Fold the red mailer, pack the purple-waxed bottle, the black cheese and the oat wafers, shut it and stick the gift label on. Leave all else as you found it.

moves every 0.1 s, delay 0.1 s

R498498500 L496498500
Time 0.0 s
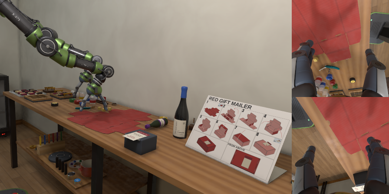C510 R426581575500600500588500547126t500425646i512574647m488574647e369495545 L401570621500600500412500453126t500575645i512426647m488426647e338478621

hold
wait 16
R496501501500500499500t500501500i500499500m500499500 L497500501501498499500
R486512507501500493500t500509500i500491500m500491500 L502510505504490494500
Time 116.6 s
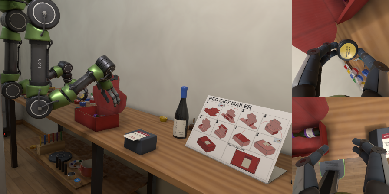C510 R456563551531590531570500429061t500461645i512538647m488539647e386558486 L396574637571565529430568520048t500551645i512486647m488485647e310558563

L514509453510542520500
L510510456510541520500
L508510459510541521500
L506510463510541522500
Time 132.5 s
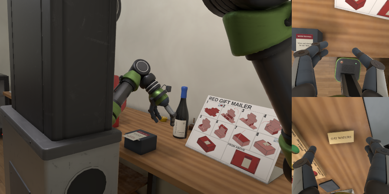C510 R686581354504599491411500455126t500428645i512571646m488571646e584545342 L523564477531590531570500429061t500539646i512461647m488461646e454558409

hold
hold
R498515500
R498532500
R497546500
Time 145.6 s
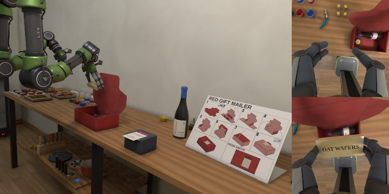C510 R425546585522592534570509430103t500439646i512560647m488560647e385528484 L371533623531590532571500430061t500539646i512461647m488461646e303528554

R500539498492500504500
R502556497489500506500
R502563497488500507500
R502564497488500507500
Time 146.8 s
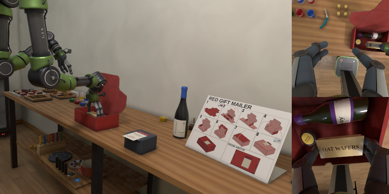C510 R425595583507599507570500428103t500439646i512560647m488560647e390527493 L371533623531590532571500430061t500539646i512461647m488461646e303528554

R499530499t500506501i500495501m500494501 L501502501500502499500t500496500i500504500m500504500
R499517499t500502500i500498500m500498500 L512514512502509497500t500493500i500507500m500507500
Rt500499500i500501500m500501500 L523529525504518495500t500496500i500503500m500503500
Rt500498500i500502500m500502500 L532540534506524492500t500497500i500503500m500502500
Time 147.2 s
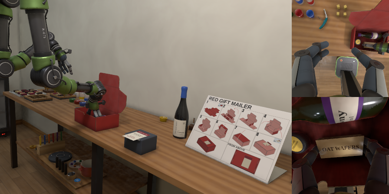C510 R425606583507599507570500428104t500439646i512560647m488560647e391527495 L372534624532589531570500428054t500536646i512465647m488464646e303528555

R500499500t500497500i500503500m500503500 L535544537507527489500t500495500i500505500m500505500
R500490500 L535542536507526486500
R499479500 L533539533507525483500i500505500m500505500
R499465499i500501500m500502500 L530535530507523481500t500497500i500502500m500502500
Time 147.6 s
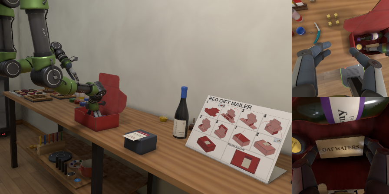C510 R425606583507599508570500428111t500435646i512563647m488563647e391527495 L382547635549584526548499412044t500531646i512469647m488469647e308528563

R499453499t500499500i500501500 L528532527507522479500t500495499i500504499m500503499
R499446499i500501500 L525528526507520478500t500499500i500501500m500501500
R502444497501499499500t500504500i500496500m500495500 L521523524507517478500t500501500
R514449487506494496500t500512500i500488500m500488500 L514515518506512483500
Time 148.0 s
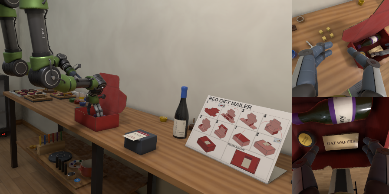C510 R425591584508599508570500428113t500434646i512564647m488565647e390528492 L393559645573567515522498403038t500527645i512473646m488472646e314527576

R527456474513488493500m500488500
R535459465519483489500t500511500i500489500m500488500
R537460461522481486500t500511500i500488500m500488500
R536461465523480484500t500512500i500488500m500488500
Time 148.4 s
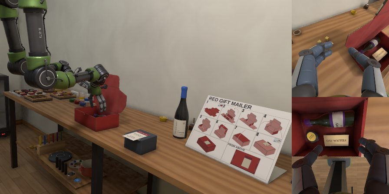C510 R433577577513597523578504438086t500448646i512551647m488550647e385528484 L396561649581557512514500401039t500529645i512472647m488472647e315526580

R536465471523480484500t500511500i500488500m500488500
R542474480522481486500t500512500i500488500m500488500
R550483488521481487500t500512500i500488500m500488500
R560490494521482489500t500501500i500499500m500499500
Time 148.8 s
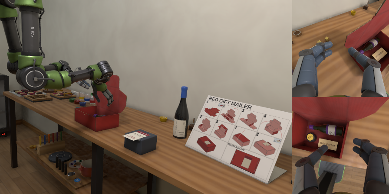C510 R443568569519587546589504455060t500460646i512538647m488538647e382528481 L396561648581557512514500401040t500529645i512472647m488472647e315526580

R566493496522482490500t500505499i500496499m500496499
R571491492524483490500t500504500i500496500m500496500
R570487488524485490500t500503500i500498500m500498500
R552488488519490492500t500505499i500496500m500496500
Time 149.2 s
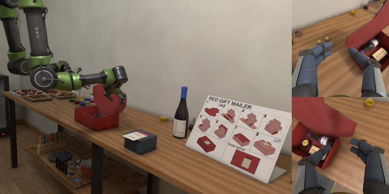C510 R463565569516571569597503474047t500467645i512532646m488532646e393528487 L396561649581557512514500401040t500529645i512472647m488472647e315526580

Rt500501500i500499500m500499500
Rt500504499i500497499m500497499
R502498499t500500501i500499500m500499500
Rt500502500i500498500m500498500
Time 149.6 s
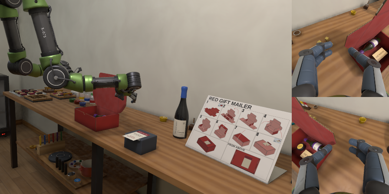C510 R476562566514557581599500483040t500471645i512529646m488529646e404526490 L396561649581557512514500401040t500529645i512472647m488472647e315526579

Rt500499500i500501500m500501500
R500499501499499500500i500500501m500500501 L501500499500501500500
R500499509496494501500t500499500 L510499498499506504500
R499499519492488501500i500499500 L519499497499512507500
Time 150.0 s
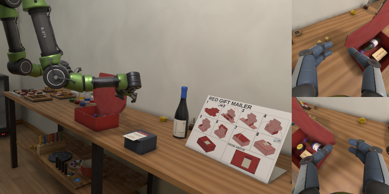C510 R476561567514558581599500483041t500471645i512529647m488529647e405526490 L396561649581557512514500401040t500529645i512472647m488472647e316526580

R494499526492487501500 L526498492499513508500
R488499529493489501500t500504501i500495500m500495500 L528499486500510506500t500496500i500504500m500504500
R482499527t500504500i500495500 L526499480500506504500i500505500m500505500
R479498523t500502500i500499500m500499500 L521498478t500499500i500501500m500501500
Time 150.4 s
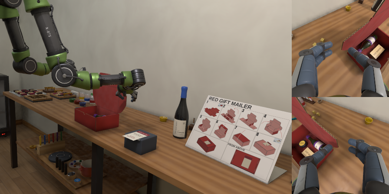C510 R474562575503564577600500496036t500472646i512526647m488526647e411524495 L404562646577563501502500400036t500527645i512474647m488473647e321524586

R483498515t500506499i500495499m500495499 L514498482t500495499i500504499m500504499
R489498508t500502500i500499500m500498500 Lt500499500i500501500m500502500
Rt500505499i500495499m500495499 Lt500494498i500505499m500505499
Rt500503500i500497500m500496500 Lt500490497i500508498m500508498
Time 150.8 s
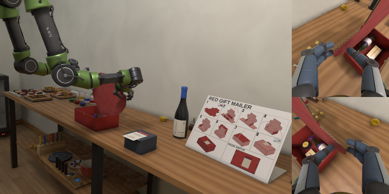C510 R469561579502565576600500497029t500477645i512522646m488523647e409524496 L409561641577564500500500400030t500524645i512477646m488476646e321525584

Rt500504500i500496500m500495500 Lt500486495i500511497m500512497
Rt500503500i500496500m500496500 Lt500487495i500510496m500511496
Rt500504500i500496500m500495500 Lt500488496i500510497m500512497
Rt500504500i500496500m500495500 Li500508498m500512496
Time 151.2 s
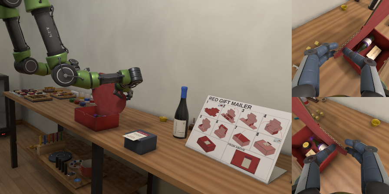C510 R469561580502565576600500497020t500481645i512518646m488518647e409524496 L409562641577564500500500400008t500512641i512488643m488483644e321525584

Rt500504501i500496501m500500499
Rt500504500i500496500m500501499 Lt500492498i500504500m500513496
Rt500504500i500495500m500501500 Lm500513496
Rt500505500i500495500 Lt500491497i500504499
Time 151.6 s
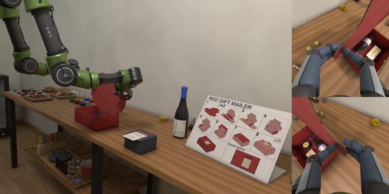C510 R469561580502565576600500497013t500486645i512513647m488518646e409524496 L409561641577564500500500400003t500509641i512493642m488485645e321525585

Rt500505500i500495500 Lt500490496i500505498m500513495
Rt500505500i500495500 Li500505498m500513495
Rt500503500i500495500
Rt500503498i500497498m500495498 Lt500490496i500506498
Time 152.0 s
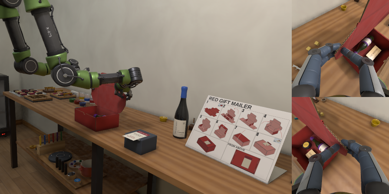C510 R469561580502565576600500497006t500491646i512508647m488519647e409524496 L409561641577564500500500400002t500509642i512494643m488486645e321525585

Rt500510495i500493496m500489496
Rt500516491i500488494m500484494 L500499499500499500500
Rt500517491i500488494m500485494 Lt500489496m500513496
R499499499i500488494m500486495 L499499498
